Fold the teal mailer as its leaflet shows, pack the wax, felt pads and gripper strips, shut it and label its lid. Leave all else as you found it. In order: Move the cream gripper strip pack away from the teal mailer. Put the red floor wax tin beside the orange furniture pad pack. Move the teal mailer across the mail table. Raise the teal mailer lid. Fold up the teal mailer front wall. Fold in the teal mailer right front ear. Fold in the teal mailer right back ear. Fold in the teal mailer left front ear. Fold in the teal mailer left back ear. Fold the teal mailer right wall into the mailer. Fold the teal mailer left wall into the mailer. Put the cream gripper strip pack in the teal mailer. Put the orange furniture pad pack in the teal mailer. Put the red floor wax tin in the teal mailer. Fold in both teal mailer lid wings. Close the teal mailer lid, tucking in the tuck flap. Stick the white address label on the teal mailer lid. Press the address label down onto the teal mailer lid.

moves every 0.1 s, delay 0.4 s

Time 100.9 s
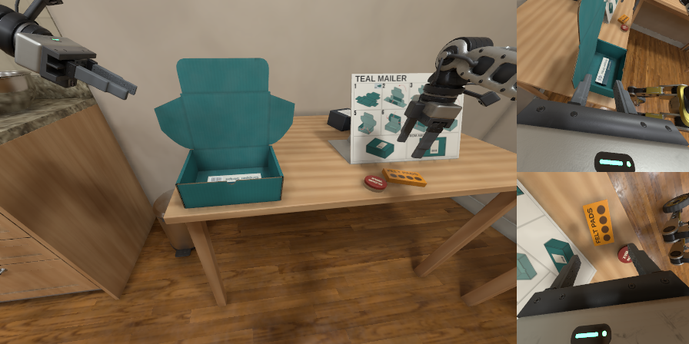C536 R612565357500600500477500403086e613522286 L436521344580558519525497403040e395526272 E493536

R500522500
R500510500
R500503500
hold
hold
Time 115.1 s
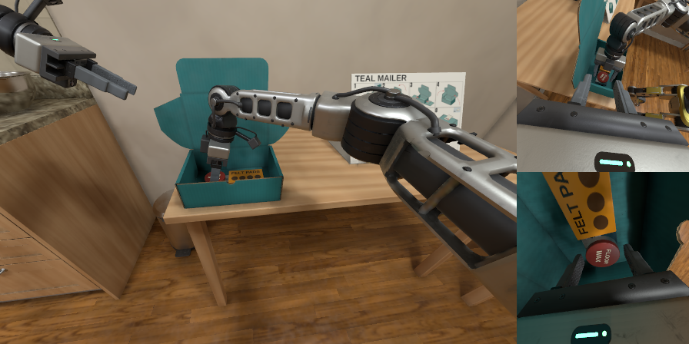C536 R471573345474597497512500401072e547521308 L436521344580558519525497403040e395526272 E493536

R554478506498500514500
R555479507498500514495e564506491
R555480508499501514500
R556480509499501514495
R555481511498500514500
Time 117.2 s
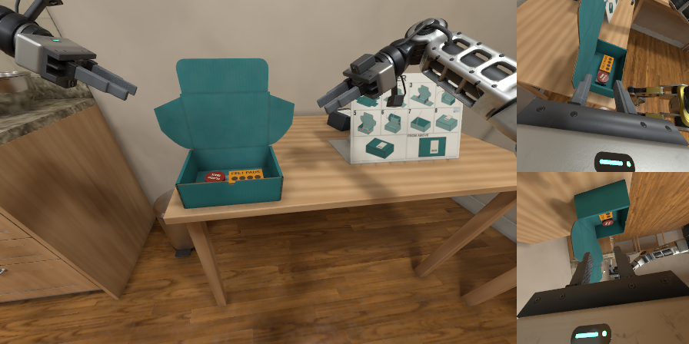C536 R541531356418557494509502400040e604527295 L436521344580558519525497403040e395526272 E493536

B530501508
B514501504
hold
hold
hold
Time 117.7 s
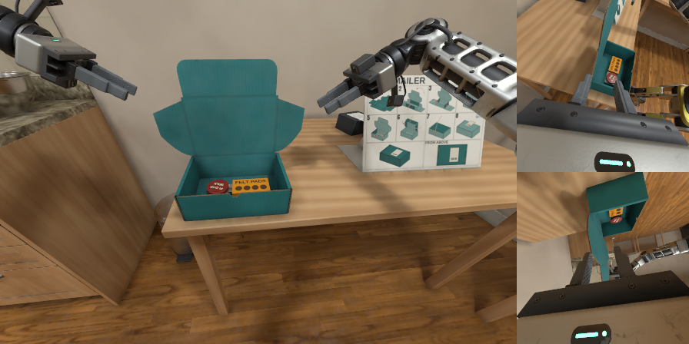C536 R541531356418557494509501400040e604527295 L436521344580558519525497403040e395526271 E493536

hold
hold
hold
L501518499502502500500
L502533499504503500500
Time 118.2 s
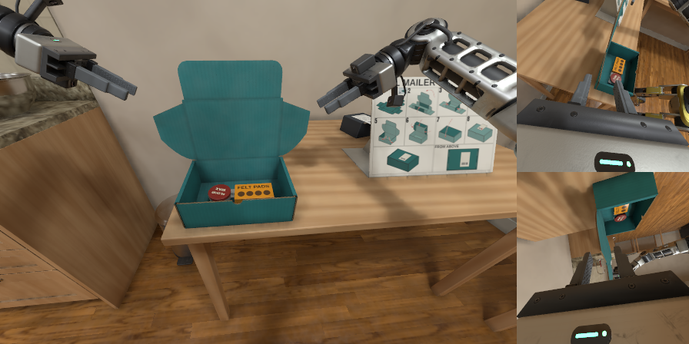C536 R541531356418557494509502400040e604527295 L436521344580558519525497403040e395526272 E493536

L501528499503502500500
L501512499
hold
hold
hold
R483511499501500500497 L517512503501500500496
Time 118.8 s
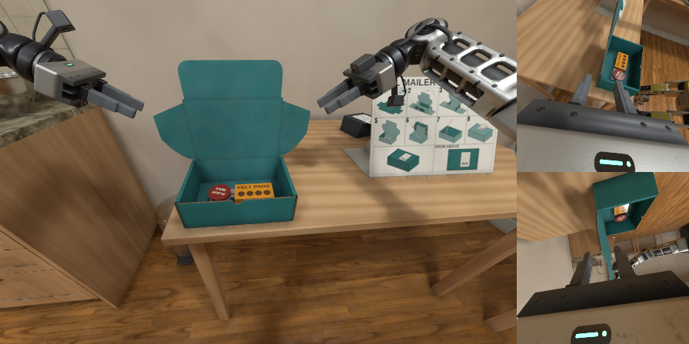C536 R541531356418557494509502400040e604527295 L437530344580557519522501402040e392532269 E493536

R467523498 L534524506501499500484
R459529498500501500488 L541531508500498500500e502515501
R462527498500503500481 L538528507500494500490
R473519496500510501500 L526518503500485500500
R485511495500518501496 L513508499500475500500
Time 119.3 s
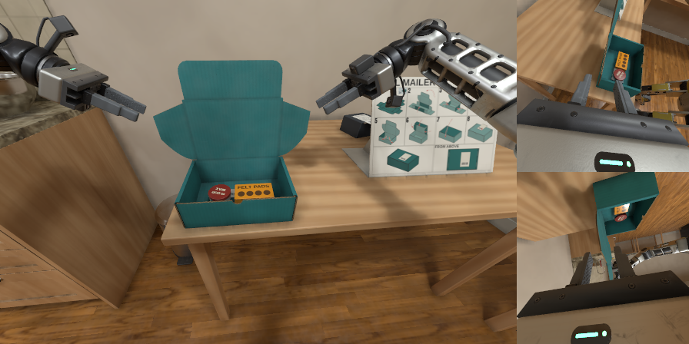C536 R536534356418557494509502400037e603529296 L442535345580557519522502402025e392536270 E493536

R495503494501528500500 L505501495501469500500
R499501495500534500500 L503500494500466499500
R500499495500534501500 L503500494500467499497
R498499494500531502500 L505500495500468499508
R496499494500529502500 L505500497500469498500
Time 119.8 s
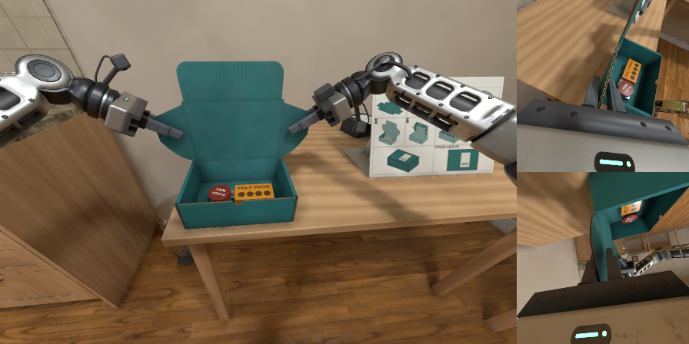C536 R522545354419557510489502401014e610533291 L456545347571557540548502412015e387540262 E493536

R495499495500529501500 L505500499500470498500e508490513
R495500497499530501500 L505500501500469499500
R496500499499532501500 L505500501500467500500
R496500500500533501500 L505499501500465499500
R495500500500534501500 L505500501500464499500
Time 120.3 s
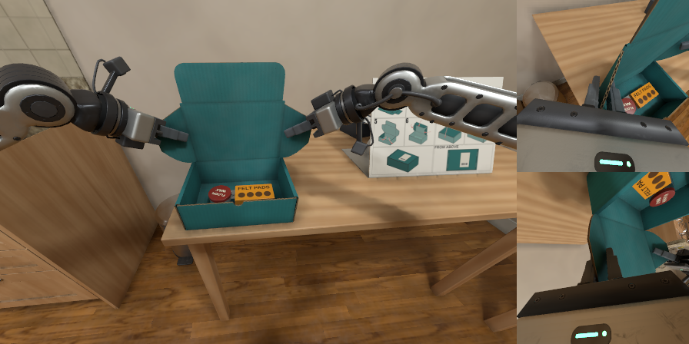C536 R521545351437556554436502423014e616527284 L458545344538556574589501454013e385535259 E493536

R495499500500534501500 L506500501500464499500e546487541
R495499500500534500500 L506500500499464499500e551483537
R495500500500534500500 L504499497499479500508e531487520
R494501499499534500500e441485523 L501498493500506501500e493496493
R494499496499520500508e464486510 L496497489500525501516e461503474
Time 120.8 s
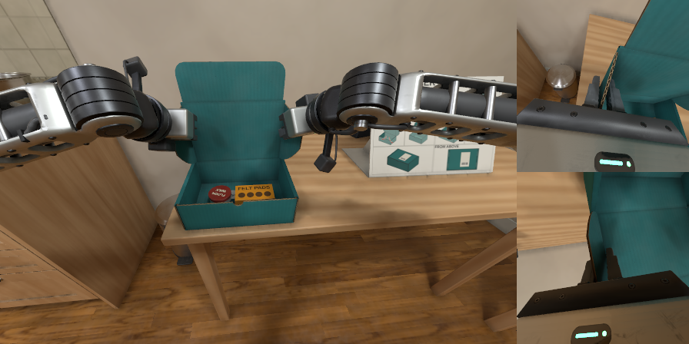C536 R519545350476555580404500471014e601521296 L461544344490555583599499512013e402529279 E493536

R498498493500494499500e508494495 L493495488499532501500
R506497490500475499513 L491493487499533502508
R510495489500468499500 L488490486499533502500
R511493490499467498509 L483487485499533501510
R515491491499468498500 L478484484500533501500
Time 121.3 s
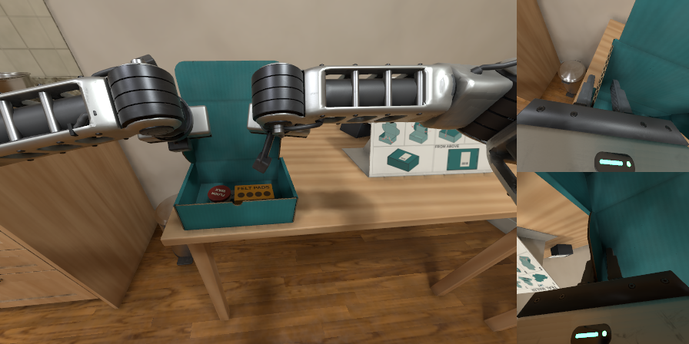C536 R516544349512555582401499516022e584514303 L461543341489555583599499513029e397528274 E493536

R520488490500468498510 L475484485500532501500
R525485489500469498500 L478487489500530499500
R527484490500469499500 L483493495501530497500
R522487492500469501500 L486500502502531496500
R516492495500468503500 L488505508503532494500
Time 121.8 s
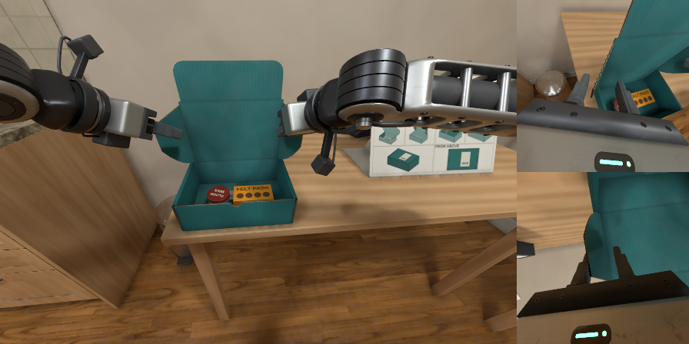C536 R522540343467556576409501459047e613522285 L452537333537556574589502454047e379531247 E493536

R510499501501468505500 L491510515504532492500e511514528
R507504507502469506500 L493514519505531491500e517515536
R504508512502472507500 L495516522506527491500e523515542
R503509515503476507500 L496517523505523491500e528512543
R503511518503477508500 L498515520504518492500
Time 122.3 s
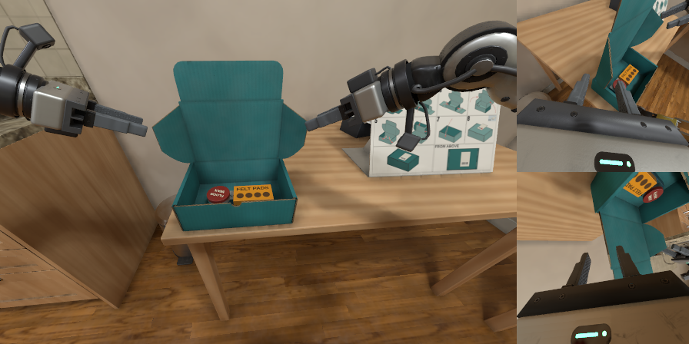C536 R534534339430555546446500416048e625529271 L443535333575550543551499414047e380537249 E493536

R503516523503476509500e476512535 L499508511503509496500
R503517524504477510500e470513537
R502512516503485507500e477509526
R501506507501493504500e488505512
Re497500503 L500499500
